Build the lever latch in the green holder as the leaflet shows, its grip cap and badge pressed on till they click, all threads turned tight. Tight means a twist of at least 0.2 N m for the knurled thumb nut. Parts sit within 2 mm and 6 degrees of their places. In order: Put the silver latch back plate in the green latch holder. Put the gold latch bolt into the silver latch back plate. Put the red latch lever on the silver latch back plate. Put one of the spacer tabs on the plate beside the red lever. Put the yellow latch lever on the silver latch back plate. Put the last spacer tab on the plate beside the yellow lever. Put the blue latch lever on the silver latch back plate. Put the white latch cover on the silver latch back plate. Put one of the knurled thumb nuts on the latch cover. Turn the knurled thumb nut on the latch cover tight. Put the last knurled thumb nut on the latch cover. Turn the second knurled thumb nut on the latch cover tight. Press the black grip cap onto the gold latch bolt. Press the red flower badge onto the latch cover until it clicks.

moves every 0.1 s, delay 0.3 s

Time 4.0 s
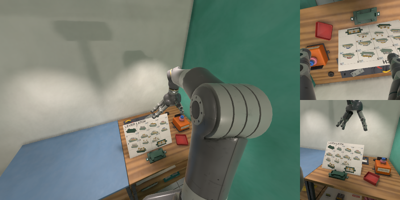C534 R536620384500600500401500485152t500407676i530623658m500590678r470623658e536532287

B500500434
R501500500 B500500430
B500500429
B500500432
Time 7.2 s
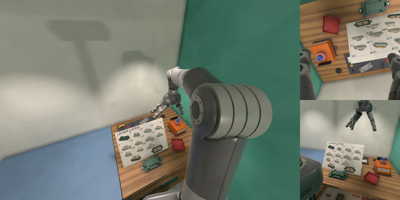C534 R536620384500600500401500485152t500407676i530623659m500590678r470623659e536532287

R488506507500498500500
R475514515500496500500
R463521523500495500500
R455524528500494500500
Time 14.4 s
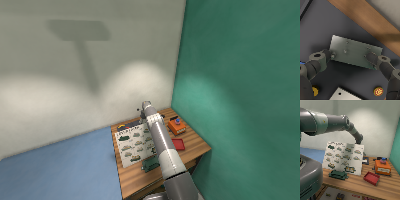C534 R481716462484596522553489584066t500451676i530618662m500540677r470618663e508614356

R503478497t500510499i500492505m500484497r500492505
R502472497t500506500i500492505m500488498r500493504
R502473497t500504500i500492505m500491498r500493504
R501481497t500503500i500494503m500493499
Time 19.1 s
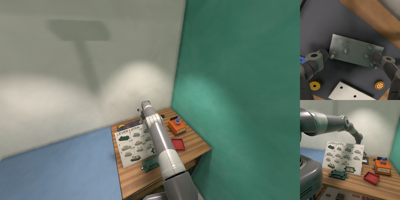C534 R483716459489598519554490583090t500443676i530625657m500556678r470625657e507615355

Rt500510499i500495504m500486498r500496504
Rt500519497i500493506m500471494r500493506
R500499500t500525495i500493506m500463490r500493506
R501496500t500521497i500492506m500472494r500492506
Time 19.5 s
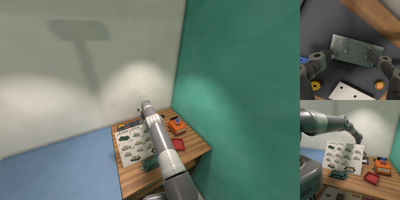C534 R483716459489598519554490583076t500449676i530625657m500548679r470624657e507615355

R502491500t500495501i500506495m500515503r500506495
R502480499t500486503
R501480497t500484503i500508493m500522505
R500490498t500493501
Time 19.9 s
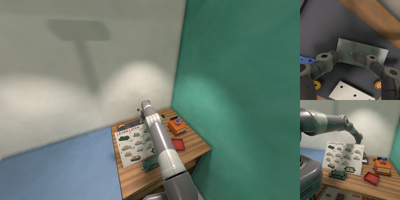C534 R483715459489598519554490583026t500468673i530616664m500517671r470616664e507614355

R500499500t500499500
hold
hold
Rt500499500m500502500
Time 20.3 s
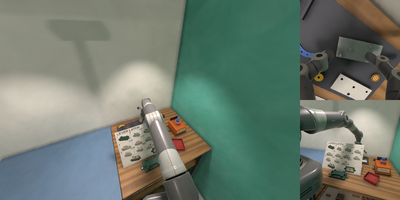C534 R484709459489598519554490583065t500454676i530624657m500542678r470625657e507608354

R500500500t500490500m500511500
Rt500488500m500513500
hold
hold
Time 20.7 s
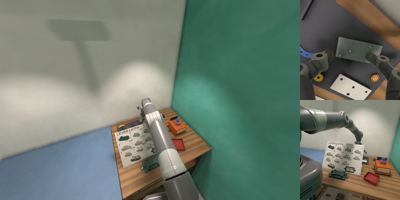C534 R484709459489598519554490583066t500454676i530624657m500543678r470625657e507609354

hold
hold
hold
R507489501500498500500
R513482503501496500500
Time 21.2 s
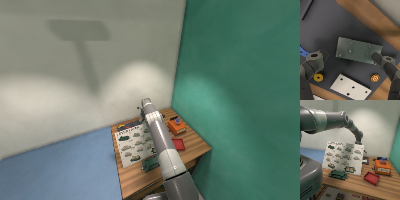C534 R483709459489598519554490583089t500443676i530624657m500555678r470625657e507609354

R510495504501496500500
R503515503
R500516502
hold
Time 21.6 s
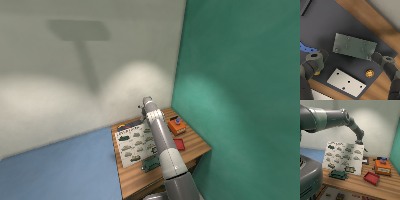C534 R487704460488597519551489585089t500443676i530625657m500555678r470625657e508605354

R501499500
R500500500
hold
hold
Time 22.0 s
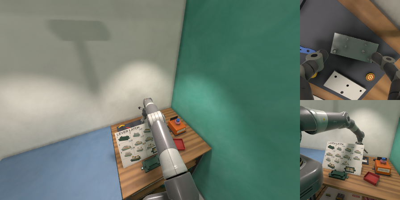C534 R487709461488597519550489586089t500443676i530625657m500555678r470625657e509610355

R500508501500500499500
R499516502
R498518501500500499500
R499512501
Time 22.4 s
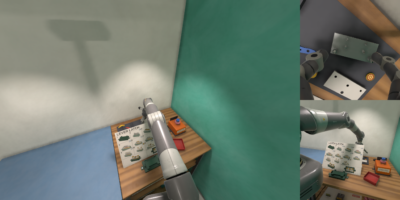C534 R487709461488597519550489586089t500443676i530625657m500555678r470625657e509610355

R500506500
hold
hold
hold
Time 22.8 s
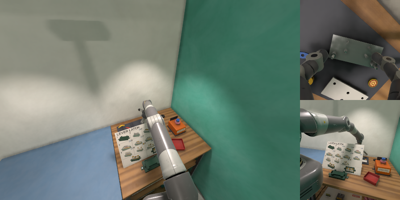C534 R487716461490598519550489586089t500443676i530625657m500555678r470625657e509616356

Rt500504500m500496500
Rt500512500m500488500
Rt500506500i500498502m500491500r500499501
R500500500t500502500i500501500m500498500r500499500
Rt500502500m500496500
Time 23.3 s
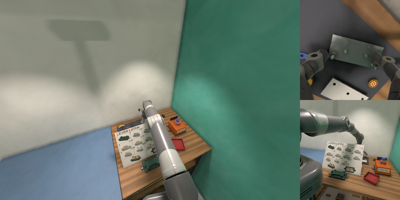C534 R487716461490598519550489586086t500444676i530625657m500554678r470625657e509616356

Rt500513498i500495504m500481497r500497502
Rt500522497i500493506m500467493r500497503
Rt500526495i500491507m500463490r500495504
R501501500t500519497i500494505m500475494r500494504
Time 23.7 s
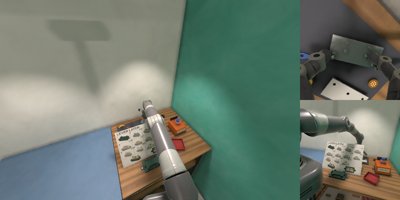C534 R487716461490598519550489586075t500449676i530625657m500547678r470620661e509616356

R501495501t500491502i500511491m500521505r500506495
R501489500t500482504m500529508r500509492
R500491499i500511491r500510491
Rt500493501
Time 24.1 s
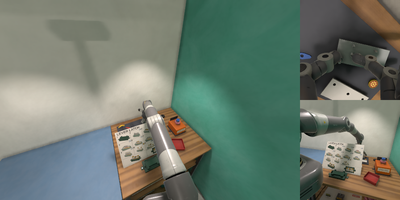C534 R487716461490598519550489586021t500470673i530611668m500514670r470613666e509616356

Rt500499499r500505496
Rt500501499r500505496
Rt500499500m500502500
Rt500490500m500511500r500503497
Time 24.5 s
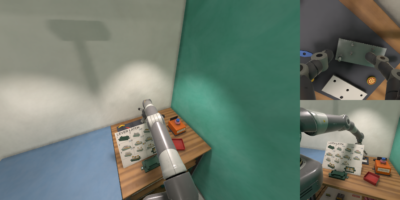C534 R487713461490598519550489586066t500453677i530625657m500542678r470619662e509614356

Rt500488500m500513500
hold
hold
hold
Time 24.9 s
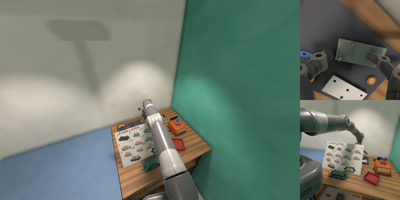C534 R487713461490598519550489586074t500450676i530624658m500548678r470624658e509614356

hold
hold
R506483501501498500500
R511470501501497499500
R510484502501497499500
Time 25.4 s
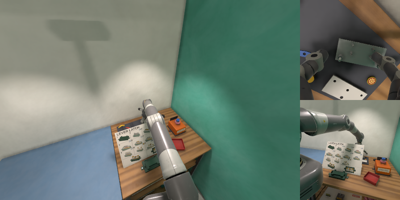C534 R487713461490598519550489586089t500443676i530624658m500555678r470624657e509614356

R506508504500498500500
R503514504
R501505501500499500500
hold
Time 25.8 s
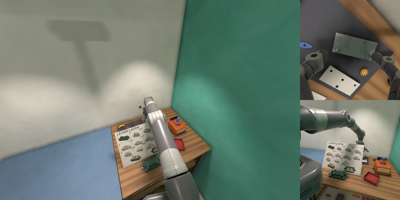C534 R490707462490597520547487587090t500443676i530624658m500555678r470624657e510608356

hold
R499509501
R499516502501500499500
R499517501
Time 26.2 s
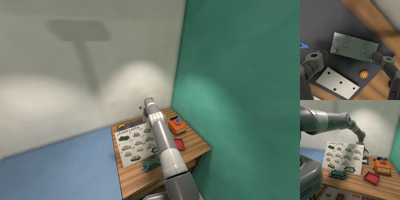C534 R491709463489597520546487588090t500443676i530624658m500555678r470624657e511611356

R499512501
R500506501
hold
hold
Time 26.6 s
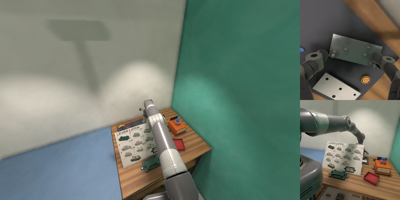C534 R490715463490597520545486588090t500443676i530624658m500555678r470624657e511615356

hold
Rt500504500m500496500
Rt500512500m500488500
Rm500488500
Rt500506500i500499500r500499501
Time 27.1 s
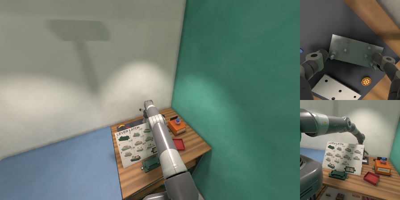C534 R490716463490597521546486588090t500443676i530624658m500555678r470624657e511617357

Rt500513499i500497503m500481497r500493506
Rt500522496i500494505m500467492
Rt500524495i500492506m500466491r500492506
R501497499t500524495i500492506m500473493r500492506
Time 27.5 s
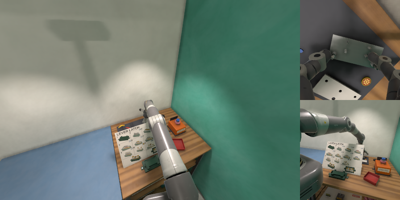C534 R490716463490597521546486588074t500449676i530622659m500547678r470624657e511617357

R501490500t500490502i500508493m500522506r500507494
R501481498t500482504m500528508
R501486498t500482504i500510492
Rt500492501
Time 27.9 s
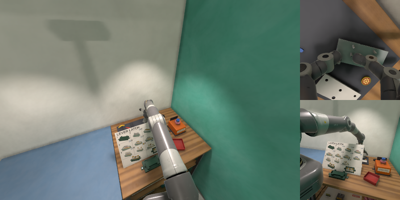C534 R490714463490597521546486588019t500472672i530614666m500514670r470615665e511616356

R500501500t500498500
hold
hold
Rt500495500m500506500
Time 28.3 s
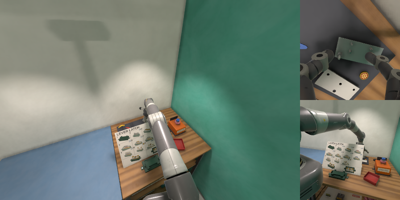C534 R491710463490597521546486588065t500454676i530625657m500542678r470624657e511611356

Rt500488500m500513500
hold
hold
hold
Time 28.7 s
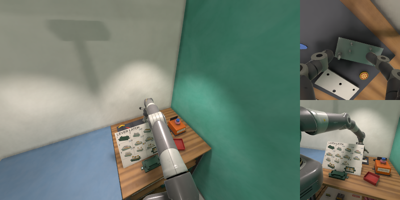C534 R491710463490597521546486588069t500453676i530624658m500545678r470624657e511611356

hold
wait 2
R500487500500499500500
R500475499500496499500t500504500m500496500
R500477497501486496500t500512500m500488500
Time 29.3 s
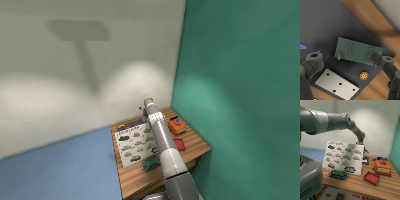C534 R491710463490597521546486588089t500443676i530624658m500555678r470624657e511611356

R500489495501476493500
R499496495501470492500t500511500m500488500
R499498494501467491500t500512500m500488500
R500498493500466491500t500512500m500488500
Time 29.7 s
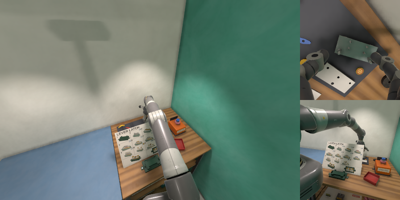C534 R491702463491597521536484592082t500446676i530624658m500551678r470624657e511606355

R499498493500466492500t500512500m500487500
R500498494500466492500t500513500m500487500
R500498494500466492500t500513500m500487500
R499499494500468492500t500512500m500494500
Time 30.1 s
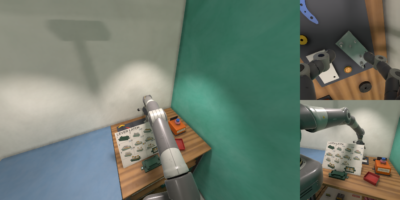C534 R490701460494598518485481597054t500460676i530624658m500537678r470624657e511604354

R500502495499471493500t500506500m500494500
R500512497499481496500t500502499m500496499
R500521500500491498500t500505498i500499501m500489497r500497503
R499515501500497499500t500502500i500501499m500499500r500501500
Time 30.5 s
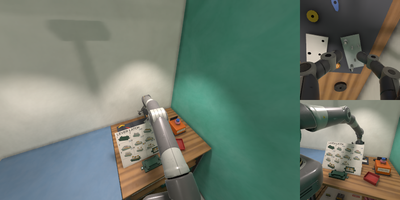C534 R490700457497599516432487572024t500475676i530624658m500522678r470624657e512602354

hold
Rr500501499
hold
R500500500500501501500t500496500m500505500
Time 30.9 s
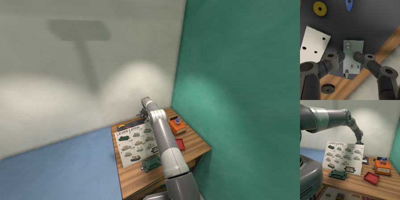C534 R490707456498599515422489562014t500478675i530623658m500515677r470624658e512606355

R501499501500508502500t500488500m500513500r500502498
R503497503500517504500t500480500m500520500
R504496504500524506500t500475500m500525500
R506495505500528507500t500473500m500526500
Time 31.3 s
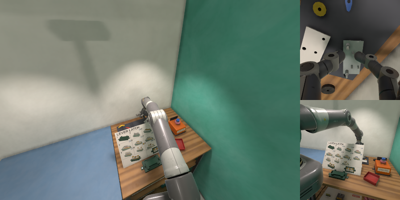C534 R490706456498599515423489562019t500478676i530623658m500520678r470623659e512605355

R506494505500530508500
R505495505500530508500
R505495506499530508500
R505495505499530508500
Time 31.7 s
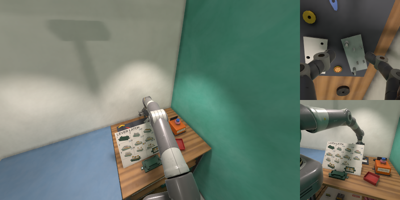C534 R492705458495599516450484585068t500454676i530623658m500545679r470623659e513605355

R506495505499530508500
R505496505498530509500
R504504506498528509500
R504513507498524507500
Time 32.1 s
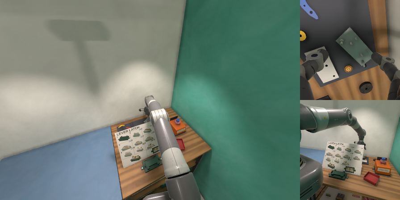C534 R494703460491598518497481598089t500443676i530623658m500555678r470623659e514604355

R502520505499515504500
R500523503500506502500
R499515502
R500504501501500500500
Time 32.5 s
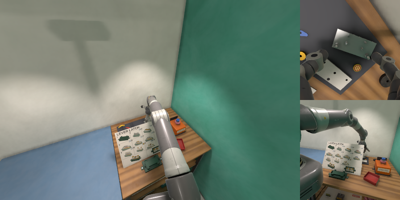C534 R495704463487597520540487591089t500443676i530623658m500555678r470623659e515607356

R500499500
hold
R500501500
R500508501
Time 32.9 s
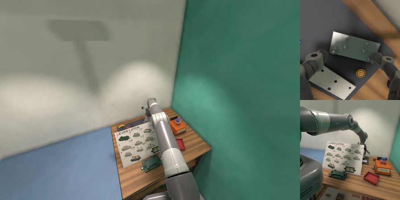C534 R495711464487597520546488588090t500443676i530623658m500555678r470623659e515612357

R499515501501500500500
R499517501
R499513501501499501500
R500507500
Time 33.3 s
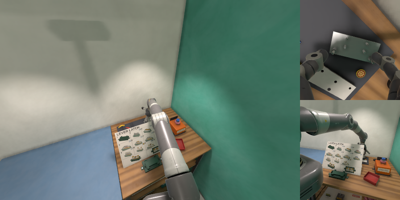C534 R495712464487597521546487588090t500443676i530623658m500555678r470623659e515613357

R500502500500500500500
hold
hold
Rt500503500m500496500r500502498
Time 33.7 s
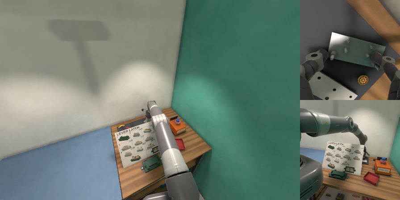C534 R495718465486597522545487588090t500442676i530623658m500555678r470623659e516617358

Rt500511500m500488500
hold
Rt500502500i500501499m500495500r500502498
R500500500t500504499i500499501m500492499r500500499
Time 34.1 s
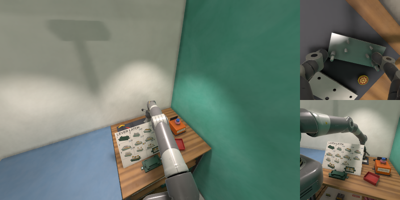C534 R495718465486597521545487588090t500443676i530623658m500555678r470623659e515617358

R500496500t500507499i500498502m500489499r500499501
R501490500t500508499i500497503m500488499r500498501
R501480498t500510499i500497503m500487498r500499500
R503475497t500512499i500497503m500487498r500499501
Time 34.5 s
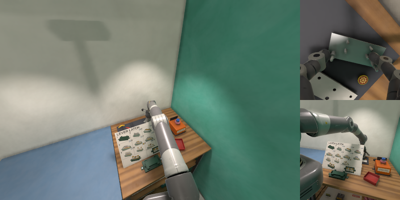C534 R495717465486597522545487588078t500448676i530623659m500549678r470621660e515617358

R503474497t500503500i500505495m500504501r500507495
R502478497
R501487498i500505496
Ri500503497
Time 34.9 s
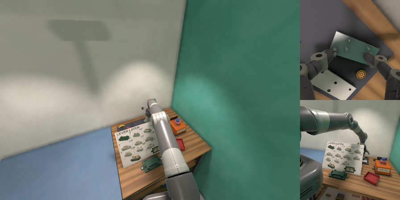C534 R495710464486597522545487588057t500455675i530619662m500535676r470618662e515610357

Ri500505496
R500500500t500498500m500502500
Rt500490500m500510500
Rt500487500m500513500
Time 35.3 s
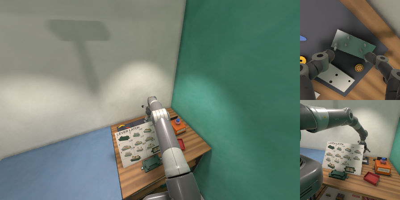C534 R496704463486597522545487588063t500456676i530622660m500542678r470624658e515605355

hold
hold
hold
hold
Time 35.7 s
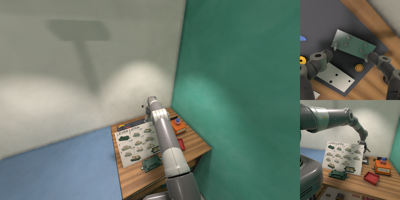C534 R496704463486597521545487588077t500449676i530624657m500550678r470624658e515605356

hold
R501499501502491499500t500507500m500494500
R502498502503482497500t500513500m500488500
R503497502504475496500m500488500
R502497502505470495500t500512500m500488500
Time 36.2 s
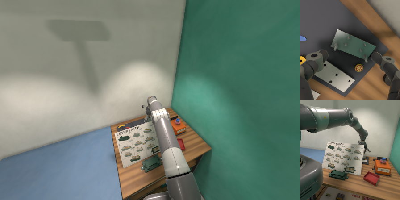C534 R496704463486597521543486589089t500443676i530624657m500555678r470624658e516604356

R503497503506468495500t500512500m500488500
R503497503506468495500t500511500m500489500
R503497503506469495500t500506499i500498501m500491498r500499500
R502498503507469495500t500502500i500500499m500497500r500501499
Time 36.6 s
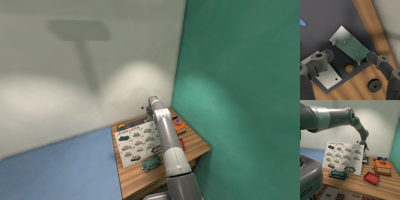C534 R497703464484596522509479597065t500455676i530624657m500543678r470624658e519604356

R502504503507470495500t500505499i500499500m500492498r500501499
R501512504506474495500t500512498i500496504m500482496r500499500
R500521505504484497500t500502500i500501500m500497500r500503497
R498524504502493499500t500499501i500502499m500506502r500505496
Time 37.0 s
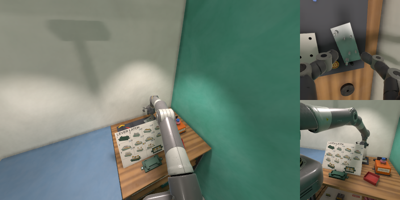C534 R498702466481595523460471587045t500464675i530623658m500532677r470621660e524604357

R498516502r500503497
Rr500505496
hold
R500500499500500500500
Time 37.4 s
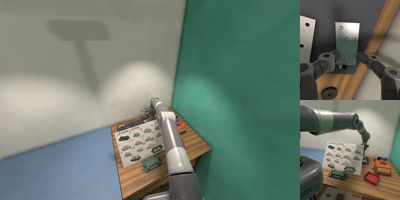C534 R498710467479595523437469571034t500469675i530624658m500526677r470620661e525612358

R500502500
R499509501
R498517502501500501500
R498517503
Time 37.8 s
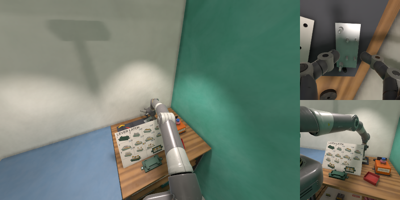C534 R497711467479595524437468571041t500467676i530625657m500531678r470624657e525613359

R499512502
R499505501
hold
hold
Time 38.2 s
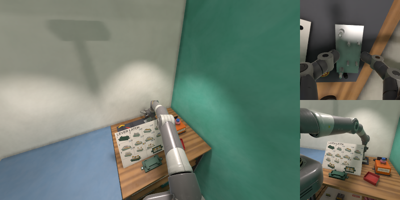C534 R497717468478595524437468570042t500467676i530625657m500532678r470624657e525619359

Rt500508500m500491500
Rt500501500m500498499
Rt500505499i500498502m500492498r500497502
Rt500509498i500494505m500486496r500494505
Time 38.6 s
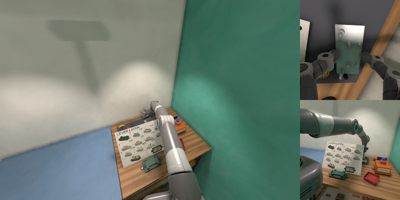C534 R497717469478594524437467570041t500467676i530625657m500532678r470624657e525619360

Rt500512497i500491508m500482495r500493506
Ri500492507r500492506
Ri500492506r500492506
Ri500492506r500492506
